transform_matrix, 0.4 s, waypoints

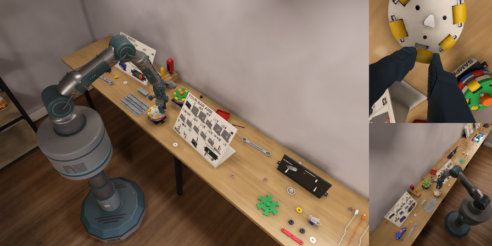R 306 -524 925, 16 -7 -98, 90 -39 17, 23. Base. Camera -943 -486 2235, 64 -9 -77, -16 -99 -1
matrix: 0.396 0.904 0.158 0.306 0.918 -0.390 -0.074 -0.524 -0.005 0.174 -0.985 0.925; gripper: 0.023
base: 0.000 0.000 0.000

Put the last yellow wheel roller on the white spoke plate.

matrix: 0.398 0.904 0.158 0.306 0.917 -0.390 -0.076 -0.524 -0.008 0.175 -0.985 0.917; gripper: 0.015
